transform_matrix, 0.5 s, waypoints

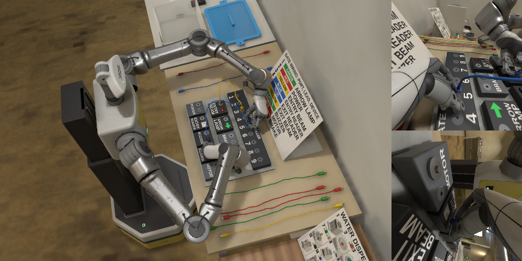R 398 -158 875, 8 79 -60, -99 12 3, 0, tips 18 39 121, 19 63 123, 7 49 68, -11 47 60. L 599 -91 874, -63 -13 -77, -25 97 4, 2, tips 18 -38 121, 19 -62 123, 7 -49 67, -11 -46 60. Base. Camera 315 -1079 2399, 2 56 -83, 97 -22 -13
right matrix: -0.096 -0.992 0.076 0.398 -0.598 0.119 0.793 -0.158 -0.796 0.031 -0.605 0.875; gripper: 0.000; thumb: 0.018 0.039 0.121; index: 0.019 0.063 0.123; middle: 0.007 0.049 0.068; ring: -0.011 0.047 0.060
left matrix: -0.739 -0.252 -0.625 0.599 -0.217 0.967 -0.132 -0.091 0.638 0.038 -0.769 0.874; gripper: 0.002; thumb: 0.018 -0.038 0.121; index: 0.019 -0.062 0.123; middle: 0.007 -0.049 0.067; ring: -0.011 -0.046 0.060
base: 0.000 0.000 0.000

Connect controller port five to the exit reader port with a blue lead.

right matrix: -0.099 -0.992 0.074 0.398 -0.598 0.119 0.793 -0.157 -0.795 0.034 -0.605 0.866; thumb: 0.019 0.055 0.115; index: 0.022 0.048 0.115; middle: 0.007 0.049 0.067
left matrix: -0.737 -0.251 -0.627 0.598 -0.222 0.967 -0.125 -0.090 0.638 0.047 -0.769 0.864; gripper: 0.000; thumb: 0.020 -0.053 0.115; index: 0.022 -0.047 0.116; middle: 0.007 -0.048 0.068
